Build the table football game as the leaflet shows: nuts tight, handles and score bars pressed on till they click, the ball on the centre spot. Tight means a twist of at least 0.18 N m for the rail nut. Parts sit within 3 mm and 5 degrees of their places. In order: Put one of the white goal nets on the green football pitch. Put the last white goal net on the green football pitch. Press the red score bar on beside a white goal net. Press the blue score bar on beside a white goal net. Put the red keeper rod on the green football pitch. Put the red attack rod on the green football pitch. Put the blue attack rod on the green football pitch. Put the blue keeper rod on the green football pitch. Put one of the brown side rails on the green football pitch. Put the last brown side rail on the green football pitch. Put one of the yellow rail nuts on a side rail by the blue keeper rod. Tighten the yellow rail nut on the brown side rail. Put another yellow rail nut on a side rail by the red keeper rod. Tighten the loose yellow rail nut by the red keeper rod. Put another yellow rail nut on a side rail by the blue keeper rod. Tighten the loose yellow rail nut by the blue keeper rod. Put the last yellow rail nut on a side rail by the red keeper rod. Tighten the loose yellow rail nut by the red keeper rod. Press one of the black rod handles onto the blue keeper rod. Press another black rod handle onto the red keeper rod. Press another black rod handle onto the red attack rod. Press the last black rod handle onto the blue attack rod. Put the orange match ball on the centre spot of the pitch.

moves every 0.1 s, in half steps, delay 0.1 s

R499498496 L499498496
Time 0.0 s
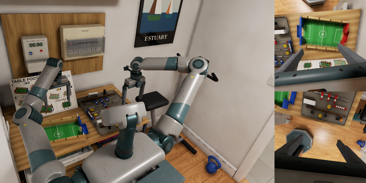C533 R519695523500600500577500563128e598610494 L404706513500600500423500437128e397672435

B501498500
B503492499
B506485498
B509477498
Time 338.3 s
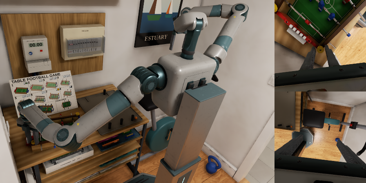C533 R599636632500600500582500557128e675552597 L380749468500600501597500475035e449678416

L502500498
L502500498498482500500
hold
L502498500
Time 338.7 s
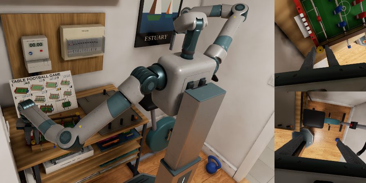C533 R599636632500600500582500557128e675552597 L381749468500600500599500516035e451683419

L502496500500500500465
hold
hold
hold
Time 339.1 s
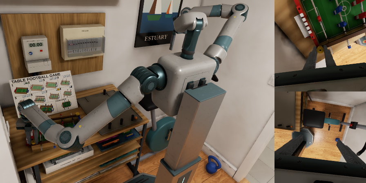C533 R599636632500600500582500557128e675552597 L381749468500600500599500516025e451683419

L502496500500510500500
L502496500500550500500
L502496500500592500500
L502496500500624500500
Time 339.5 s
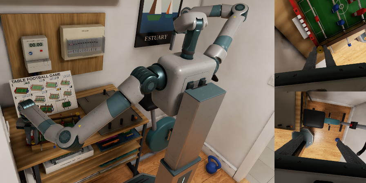C533 R599636632500600500582500557128e675552597 L381749468500600500600500502025e450682419

L502496500500638500500
L502496500500642500500
L502496500500644500500
L502496500500644500500
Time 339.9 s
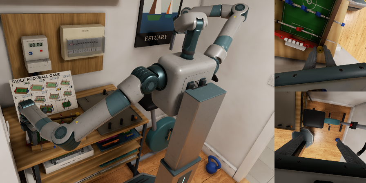C533 R599636632500600500582500557128e675552597 L381749468500600500573500432025e447675415

L502496500500644500500
L500496500500644502500
L500496500500644502500
L500496500500644502500
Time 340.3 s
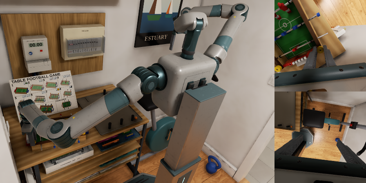C533 R599636632500600500582500557128e675552597 L381749468500600500501500400025e444668413

L500496502500644502500
L500496502500644502500
L500496502502644500500
L500496502502644500500
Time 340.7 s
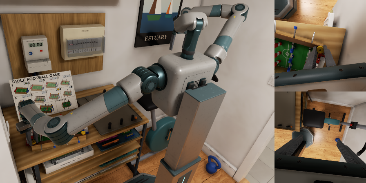C533 R599636632500600500582500557128e675552597 L381749468500600500428500431025e442662412

L500496502502644500500
L502496502502644502500
L502496502502644502500
L502496502502644502500
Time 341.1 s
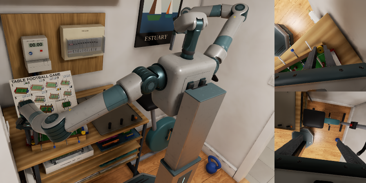C533 R599636632500600500582500557128e675552597 L381750468500600500400500506025e440658411

L503496504500644502500
L503496504500644502500
L503496504500644502500
L502496502502644502500
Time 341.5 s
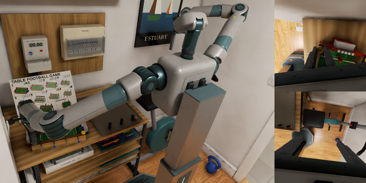C533 R599636632500600500582500557128e675552597 L380750468500600500436500576025e438654411

L502496502502644500500
L504496501502644500500
L504496501502634500500
L504496501502594502500
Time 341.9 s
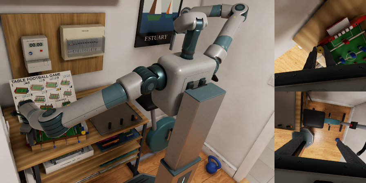C533 R599636632500600500582500557128e675552597 L380750468500600500511500599025e437652412

hold
hold
L504496501500506500500
hold
